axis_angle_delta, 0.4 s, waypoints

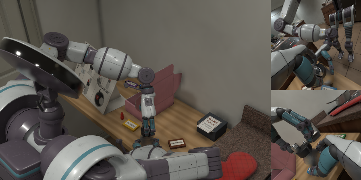R 584 105 68, 73 56 -38, 61 -79 -1, 59, tips 21 16 153, 29 96 155, 5 96 154. L 593 111 165, 1 1 -100, 58 82 1, 70, tips 23 -12 154, 33 -102 155, 9 -102 155. Base. Camera -280 -701 1299, 56 57 -60, 69 -72 -3

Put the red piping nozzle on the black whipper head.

right position: 0.0 0.0 0.0; rotation: 0.28 -0.95 0.13 0.2; gripper: 4.5; thumb: 0.2 3.4 -0.7; index: 0.0 -2.2 -0.4; middle: 0.0 -1.1 -0.2
left position: 0.5 4.2 6.8; rotation: 0.27 0.17 0.95 1.5; gripper: 7.0; thumb: -0.2 0.0 0.0; index: 0.0 -0.1 0.0; middle: 0.0 -0.1 0.0
base: 0.0 0.0 0.0
